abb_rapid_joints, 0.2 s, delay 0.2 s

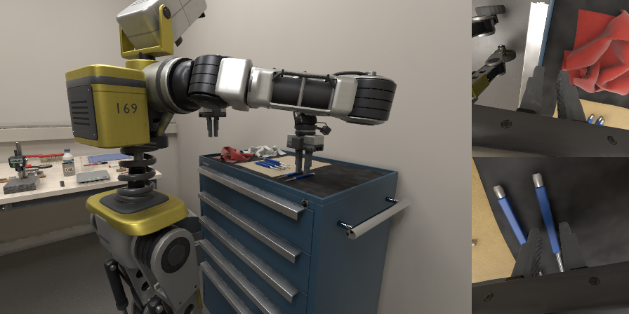R joints 73 66 -77 112 -98 90 63, 401 -294 421, 0 0 -100, -31 -95 0, 22. L joints 99 37 -91 108 -82 92 -37, 411 121 516, 0 0 -100, 95 -31 0, 16. Torso joints 484. Base. Camera -308 -557 614, 78 60 -20, 61 -79 0
T_ROB_R: MoveAbsJ [72.6,65.8,-77.2,111.9,-97.6,89.7,63.5], vmax, fine, tool0;
T_ROB_R: g_MoveTo 22.5;
T_ROB_L: MoveAbsJ [99.3,37.2,-91.1,107.8,-81.8,91.9,-37.4], vmax, fine, tool0;
T_ROB_L: g_MoveTo 16.5;
Set_torso [484.3];
Set_base [0.0,0.0,0.0];

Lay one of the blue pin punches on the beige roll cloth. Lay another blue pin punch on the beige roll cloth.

T_ROB_R: MoveAbsJ [71.2,65.7,-77.9,111.7,-98.9,88.1,63.3], vmax, fine, tool0;
T_ROB_R: g_MoveTo 0.5;
Set_base [0.1,0.1,0.0];
